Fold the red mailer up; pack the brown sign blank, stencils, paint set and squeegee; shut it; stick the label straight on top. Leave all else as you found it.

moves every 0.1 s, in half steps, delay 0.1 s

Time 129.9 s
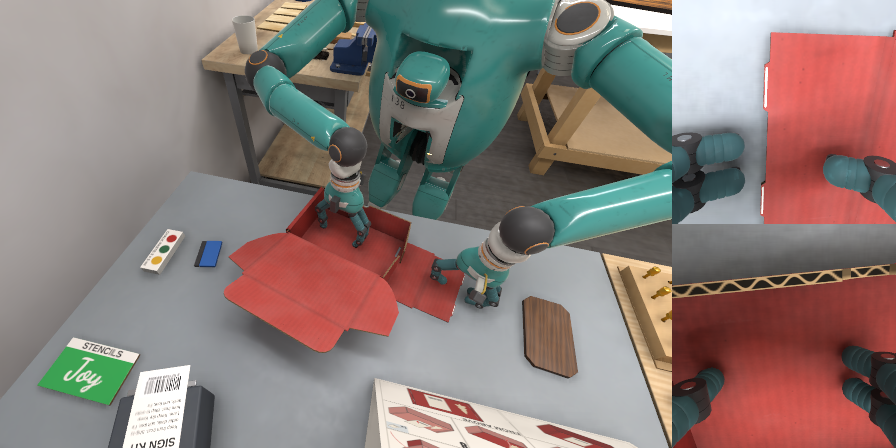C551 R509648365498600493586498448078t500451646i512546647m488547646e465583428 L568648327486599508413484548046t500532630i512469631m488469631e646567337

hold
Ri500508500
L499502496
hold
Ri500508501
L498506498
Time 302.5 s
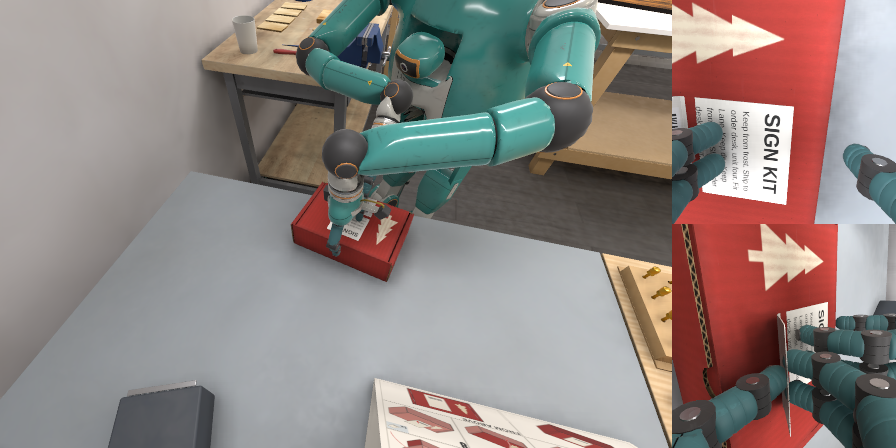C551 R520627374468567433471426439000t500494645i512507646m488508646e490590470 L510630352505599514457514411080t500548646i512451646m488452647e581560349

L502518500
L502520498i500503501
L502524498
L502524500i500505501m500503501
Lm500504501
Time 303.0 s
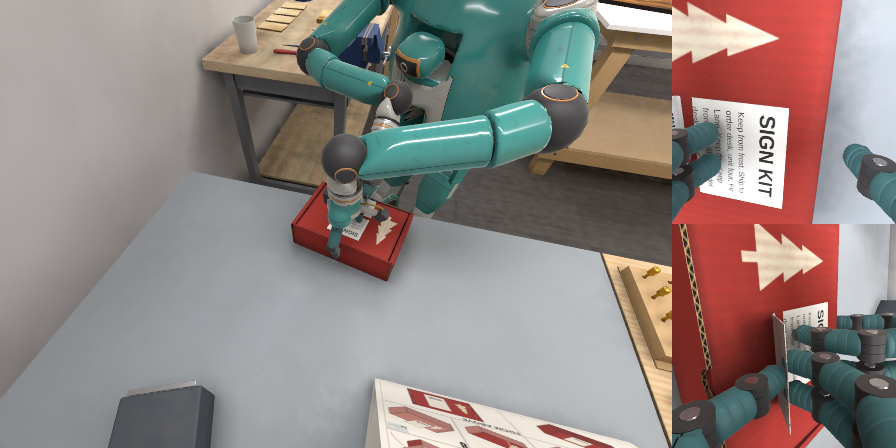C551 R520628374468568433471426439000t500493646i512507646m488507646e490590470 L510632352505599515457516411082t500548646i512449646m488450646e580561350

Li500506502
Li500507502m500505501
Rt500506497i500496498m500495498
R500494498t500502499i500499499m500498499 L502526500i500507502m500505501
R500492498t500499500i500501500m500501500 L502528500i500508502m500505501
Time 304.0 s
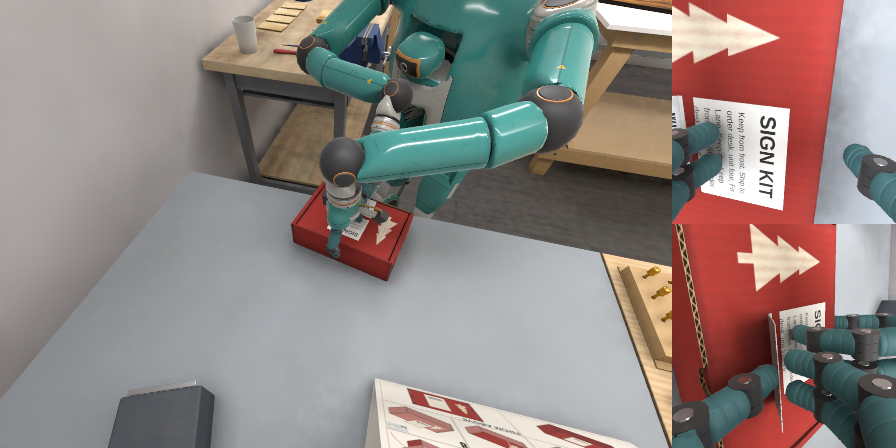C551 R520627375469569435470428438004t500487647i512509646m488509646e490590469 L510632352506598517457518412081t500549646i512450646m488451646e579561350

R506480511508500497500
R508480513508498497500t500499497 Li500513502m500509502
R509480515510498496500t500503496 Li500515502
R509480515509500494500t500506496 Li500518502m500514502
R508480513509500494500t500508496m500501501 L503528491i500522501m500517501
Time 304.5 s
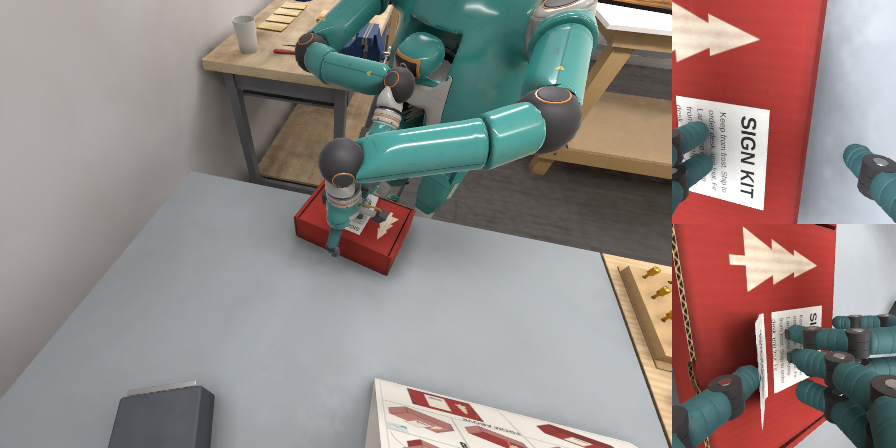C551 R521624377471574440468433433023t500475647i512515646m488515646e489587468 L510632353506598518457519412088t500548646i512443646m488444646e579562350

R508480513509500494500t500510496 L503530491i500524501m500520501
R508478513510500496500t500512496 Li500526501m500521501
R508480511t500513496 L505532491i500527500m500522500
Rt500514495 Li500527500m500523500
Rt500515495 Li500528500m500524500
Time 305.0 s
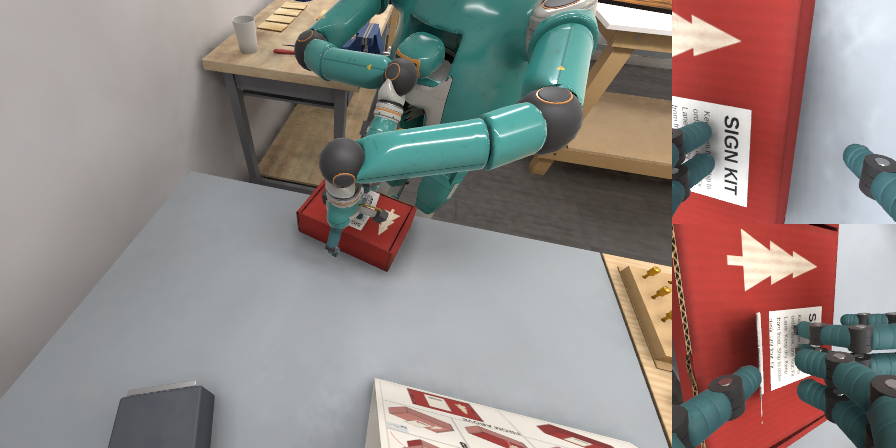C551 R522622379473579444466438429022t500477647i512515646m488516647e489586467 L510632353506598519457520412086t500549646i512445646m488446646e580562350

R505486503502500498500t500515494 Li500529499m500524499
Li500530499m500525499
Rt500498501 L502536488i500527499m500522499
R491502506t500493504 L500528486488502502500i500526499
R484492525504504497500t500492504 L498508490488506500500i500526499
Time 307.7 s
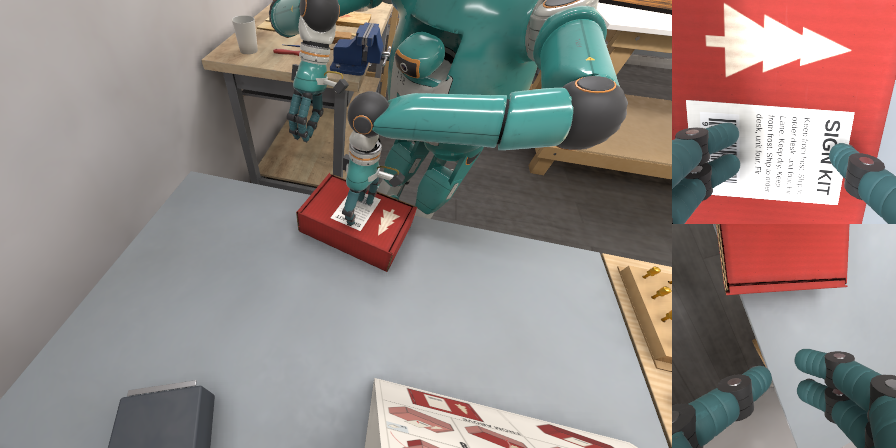C551 R488605403485595473455469416015t500483645i512515646m488516647e472572485 L518629368500600501452500412060t500539646i512462647m488463647e588556346

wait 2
L500504502
L500508502
L502510502
L502512502
hold
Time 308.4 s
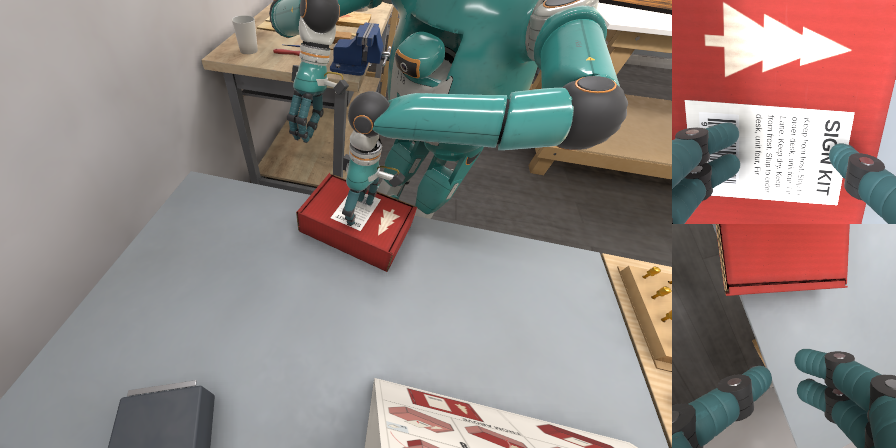C551 R488605403485595473455469416015t500483645i512515646m488516647e472572485 L518629368499600500453500412059t500539645i512462647m488463647e588556346

hold
hold
L502512500
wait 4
L502510502500500500500
L503508504490500504500
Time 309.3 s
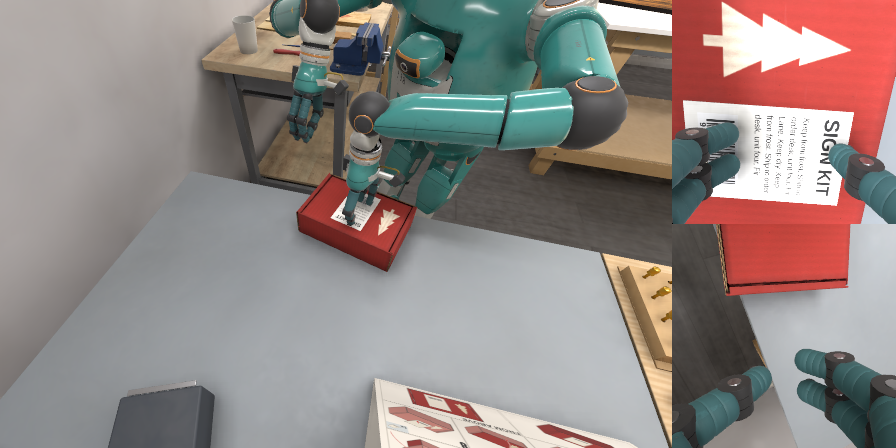C551 R488605403486595473455469416015t500483645i512515646m488516647e472572485 L518629368498600498453498412059t500539645i512463647m488463647e588556346

L502508502487500506500m500499500
L502510500490500504500
R498500500 L502514498
Lt500501500m500498501
hold
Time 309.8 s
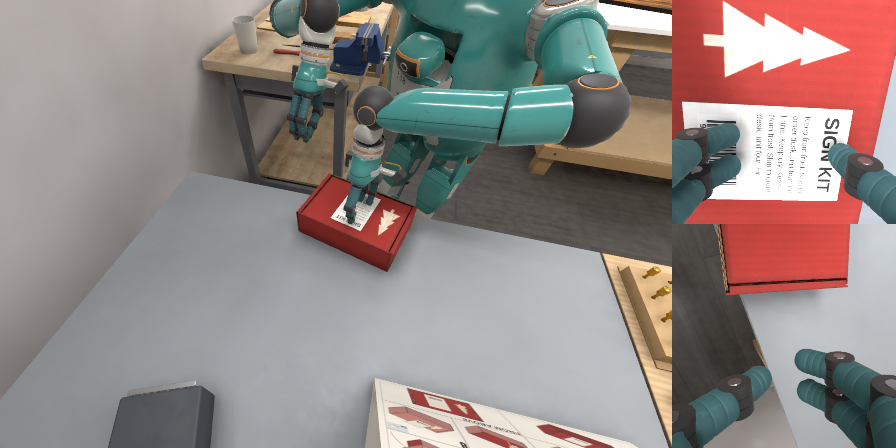C551 R488605403485595473455469416015t500483645i512515646m488516647e472572485 L518629369496600493453492412058t500538646i512463646m488464646e589555346

Li500498501m500497501
L502512498
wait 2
L502514498m500496502
Li500497502
hold
Lm500495502
hold
Li500497501
Rt500492500i500508500m500507499 L502500498t500507500i500489501m500487501
Rt500484500i500517500m500516499 L505470495t500510500i500484500m500482500
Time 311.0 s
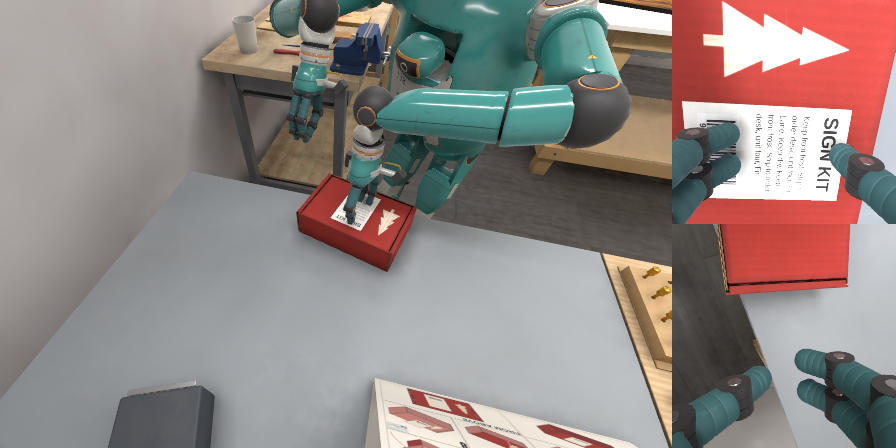C551 R488605403486595473455469416016t500483645i512515646m488516647e472572485 L518629369496600493453492412059t500539646i512463647m488463647e589555346

Rt500477500i500524501m500523500 L514440489i500485499m500482499
Rt500481500i500520500m500520500 L533426480498500502500i500496499m500495499
L554436469i500502499m500503499
L568454460m500506500
Ri500502500 L576466455
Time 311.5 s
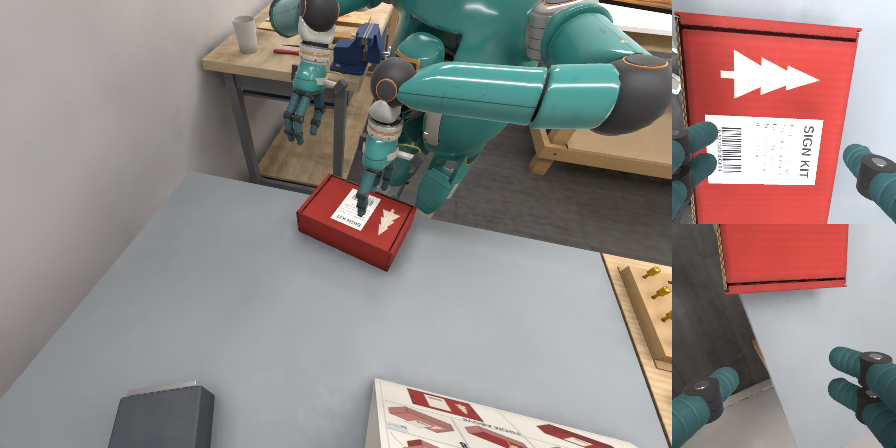C551 R487605403485595473455469416062t500460646i512539647m488539647e472572485 L525614364495600492453491412083t500548646i512450647m488448647e598547343

L578470455
L572472458
L564476461
L553480467
L542484475
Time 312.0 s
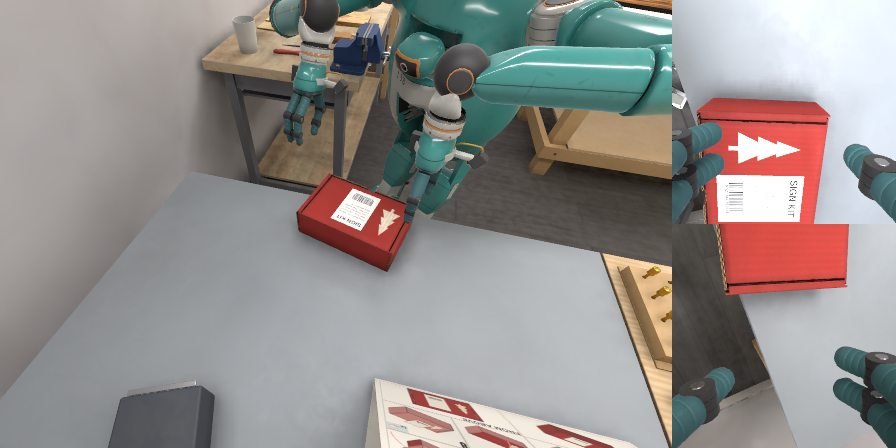C551 R488605403486595473455469416066t500458645i512541646m488541646e472572485 L546605352495600492453491412080t500549646i512452646m488452647e625540343

L528490483
L513496492
hold
hold
hold
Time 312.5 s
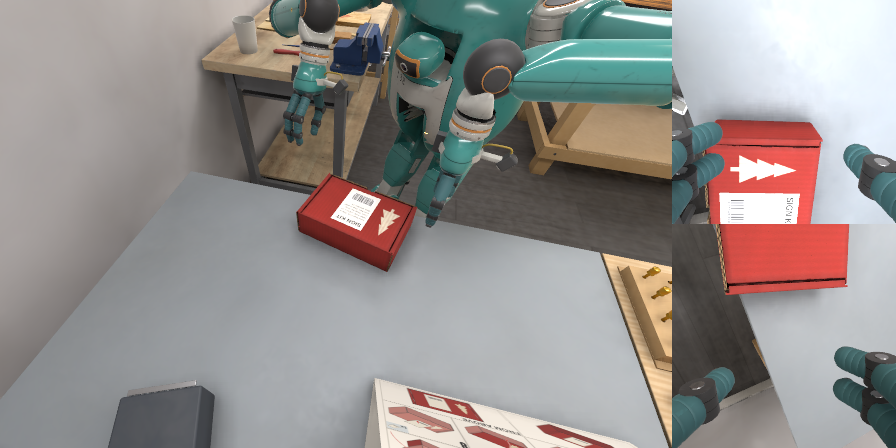C551 R487605403486595473455469416066t500458645i512541646m488541646e472572485 L552603349495600492453491412080t500549646i512452646m488452647e629539344

hold
hold
R500500500
hold
hold
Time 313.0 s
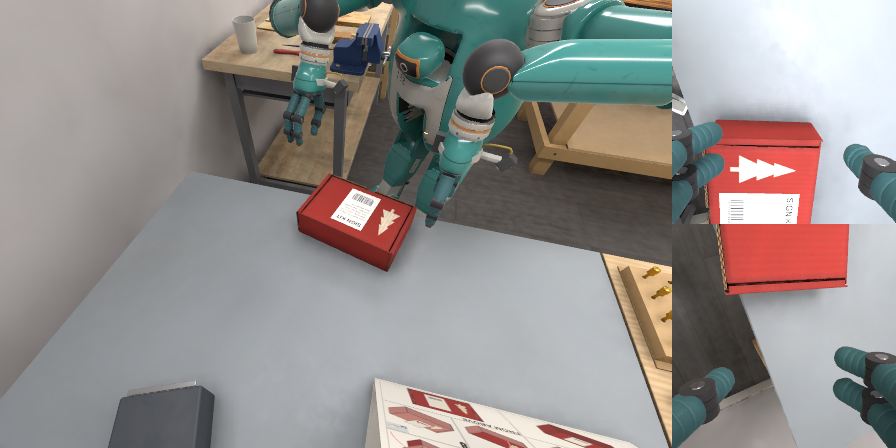C551 R487605403486595473455469416066t500458645i512541646m488541646e472572485 L552603349495600492453491412080t500549646i512452646m488452647e629539344

hold
hold
hold
hold
hold
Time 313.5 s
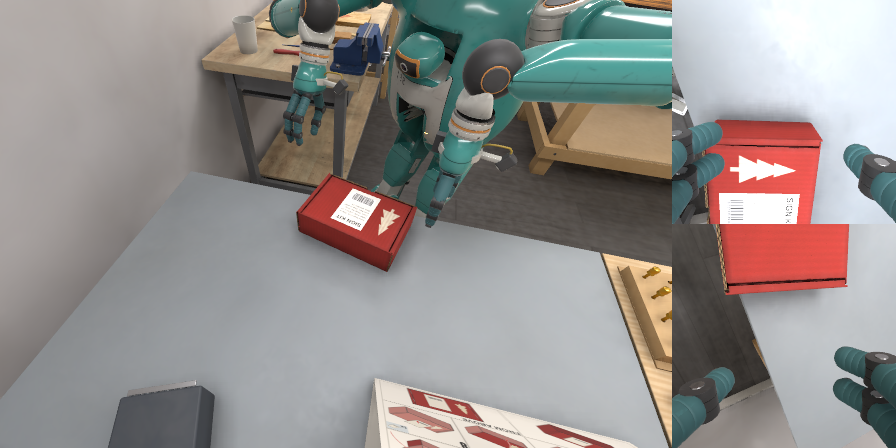C551 R487605403486595473455469416066t500458645i512541646m488541646e472572485 L552603349495600492453491412080t500549646i512452646m488452647e629539344

done
